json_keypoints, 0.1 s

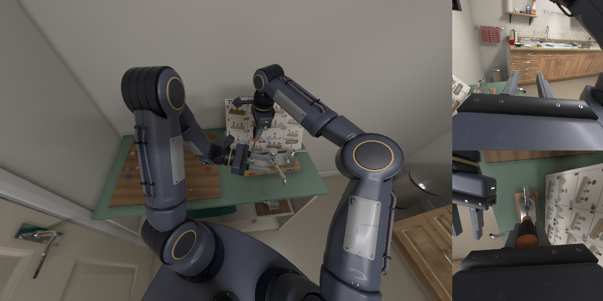R 507 116 1120, 0 0 -100, 85 52 0, 29. L 391 38 1099, 23 -97 -5, -97 -23 0, 36. Base. Head 25 52. Camera 42 34 1583, 56 26 -79, 43 -90 0
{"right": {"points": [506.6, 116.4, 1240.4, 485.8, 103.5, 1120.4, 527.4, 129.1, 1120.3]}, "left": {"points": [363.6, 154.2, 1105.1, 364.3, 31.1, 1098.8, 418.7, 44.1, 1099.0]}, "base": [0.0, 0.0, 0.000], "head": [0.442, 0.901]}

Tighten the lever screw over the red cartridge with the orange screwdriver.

{"right": {"points": [506.8, 117.6, 1240.7, 501.0, 108.7, 1120.7, 512.0, 125.8, 1120.7]}, "left": {"points": [363.6, 154.0, 1105.2, 364.3, 30.9, 1098.9, 418.7, 43.9, 1099.2]}}
